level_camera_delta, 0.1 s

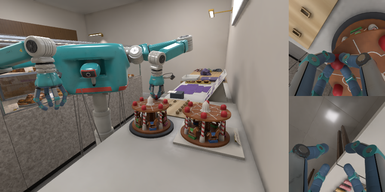R -359 165 519, -2 100 0, 78 1 -63, 40, tips 0 -27 123, 27 0 123, 0 26 123, -27 0 123. L 60 220 787, -1 98 21, 76 15 -63, 17, tips 0 14 123, 13 0 123, 0 -16 123, -17 0 122. Base. Camera 1224, -1 27 96, 100 5 0

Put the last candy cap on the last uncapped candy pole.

R500500500500500500499t500500500i500500500m500500500r500500500 L499502499500500500485t500498499i497500498m500504498r503500498 B500500500
